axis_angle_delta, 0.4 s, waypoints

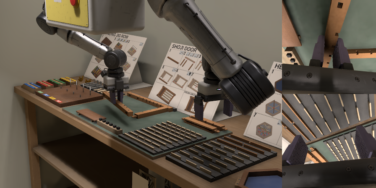R 303 -220 153, 0 0 -100, -96 26 0, 94. L 279 309 78, 0 0 -100, 97 -23 0, 19. Base. Camera -652 -1125 581, 57 78 -27, 80 -59 -1

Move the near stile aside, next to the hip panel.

right position: 0.0 0.0 0.0; rotation: 0.51 -0.62 0.59 0.6
left position: -2.6 -3.8 -1.6; rotation: -0.03 0.02 1.00 13.1; gripper: 0.0
base: 0.0 0.0 0.0
